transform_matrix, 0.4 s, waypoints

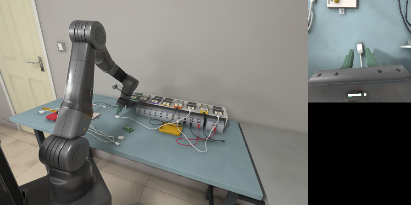R 406 317 47, -26 29 -92, 76 65 0, 31. Base. Camera 44 -508 505, 57 72 -40, 80 -60 5
matrix: -0.599 0.759 -0.255 0.406 0.700 0.651 0.294 0.317 0.389 -0.003 -0.921 0.047; gripper: 0.031
base: 0.000 0.000 0.000

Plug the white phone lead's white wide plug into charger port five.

matrix: -0.609 0.749 -0.260 0.402 0.691 0.662 0.289 0.323 0.389 -0.004 -0.921 0.017
